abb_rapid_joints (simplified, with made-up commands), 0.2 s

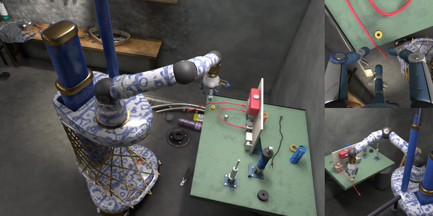R joints -30 66 56 86 117 -62 39, 317 476 763, 6 0 -100, -46 -89 -3, 45, tips 0 -30 146, 26 15 147, -27 15 147. Torso joints 475. Base. Camera 743 -520 1923, -38 51 -77, 80 60 0
MoveAbsJ [-29.5,66.0,55.8,85.6,116.8,-61.8,39.1], v10, fine, tool0;
g_MoveTo 45.1;
Set_thumb [0.0,-30.4,146.5];
Set_index [26.4,15.4,146.9];
Set_middle [-26.6,15.3,146.6];
Set_torso [474.7];
Set_base [0.0,0.0,0.0];

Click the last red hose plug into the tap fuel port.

MoveAbsJ [-28.6,66.9,55.5,85.6,121.9,-61.2,50.1], v100, fine, tool0;
g_MoveTo 45.2;
Set_thumb [0.0,-31.0,146.3];
Set_index [26.5,15.4,146.8];
Set_middle [-27.1,15.2,146.9];
Set_base [0.1,0.0,0.0];
